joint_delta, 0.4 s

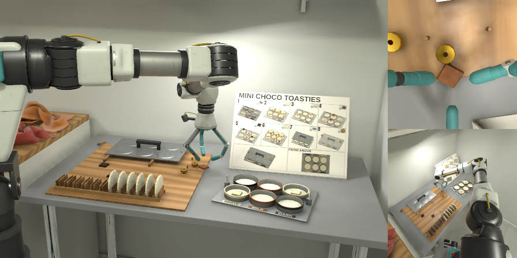R joints 94 94 -115 99 86 -67 71, 368 -659 782, 0 0 -100, 42 -91 0, 46, tips 0 -29 167, 25 15 167, -26 15 168. Torso joints 345. Base. Camera -1042 -249 1421, 92 -24 -32, -25 -97 1

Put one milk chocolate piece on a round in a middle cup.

R492495493495501515503499t500500500i500500500m500500500 B500500500
